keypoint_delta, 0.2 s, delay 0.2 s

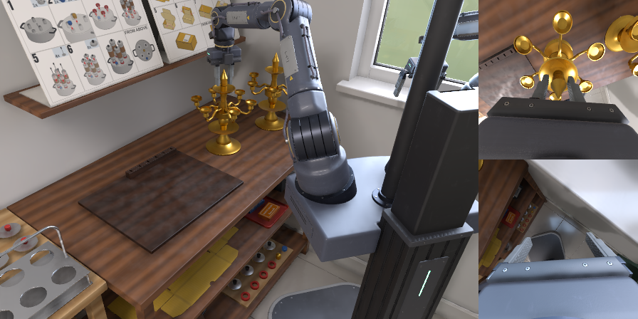R 593 495 1199, -2 97 26, 100 0 8, 110. L -41 525 1328, 0 100 0, 91 0 40, 37. Base. Camera 799, 2 54 84, 100 -3 0

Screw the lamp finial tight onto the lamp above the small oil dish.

L500499500489501496511501505 B500500500
